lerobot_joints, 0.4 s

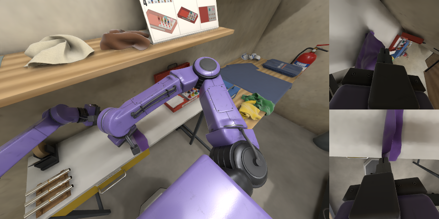R joints 112 34 78 126 -60 -99 108, 402 -62 155, 27 -4 -96, 22 -97 10, 2. L joints 90 26 83 76 115 50 -140, 601 -51 147, 11 -77 -63, 30 -58 76, 2. Torso joints 731. Base. Head -38 48. Camera 112 -48 616, 53 -41 -74, -62 -79 0
{"right_j1.pos": 111.9, "right_j2.pos": 33.7, "right_j3.pos": 77.9, "right_j4.pos": 125.8, "right_j5.pos": -60.2, "right_j6.pos": -98.9, "right_j7.pos": 108.0, "right_grip.pos": 3, "left_j1.pos": 90.5, "left_j2.pos": 25.8, "left_j3.pos": 83.1, "left_j4.pos": 76.4, "left_j5.pos": 114.8, "left_j6.pos": 50.5, "left_j7.pos": -139.9, "left_grip.pos": 2, "t1.pos": 731.3, "forward.pos": 0.0, "left.pos": 0.0, "turn_left.pos": 0.0, "pan.pos": -38.1, "tilt.pos": 48.0}

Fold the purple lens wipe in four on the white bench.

{"right_j1.pos": 107.5, "right_j2.pos": 22.5, "right_j3.pos": 76.2, "right_j4.pos": 119.4, "right_j5.pos": -63.4, "right_j6.pos": -97.7, "right_j7.pos": 108.8, "right_grip.pos": 0, "left_j1.pos": 90.9, "left_j2.pos": 30.0, "left_j3.pos": 79.3, "left_j4.pos": 79.0, "left_j5.pos": 112.1, "left_j6.pos": 52.6, "left_j7.pos": -142.5, "left_grip.pos": 0, "t1.pos": 731.8, "forward.pos": -0.1, "left.pos": 0.0, "turn_left.pos": 0.0, "pan.pos": -38.1, "tilt.pos": 48.0}
